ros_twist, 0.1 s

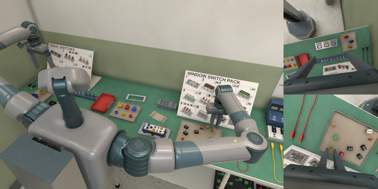R 613 -462 57, 0 0 -100, -33 94 0, 21. L 436 587 301, 0 0 -100, 0 100 0, 128. Base. Camera -295 -442 992, 69 34 -64, 42 -91 -3

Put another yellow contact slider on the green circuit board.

right_twist: {linear: {x: 0.003, y: 0.014, z: -0.059}, angular: {x: -0.01, y: 0.01, z: 0.09}}
right_gripper: {position: 0.021}
left_twist: {linear: {x: 0.000, y: 0.000, z: 0.000}, angular: {x: 0.00, y: 0.00, z: 0.00}}
left_gripper: {position: 0.128}
cmd_vel: {linear: {x: 0.000, y: 0.000}, angular: {z: 0.00}}
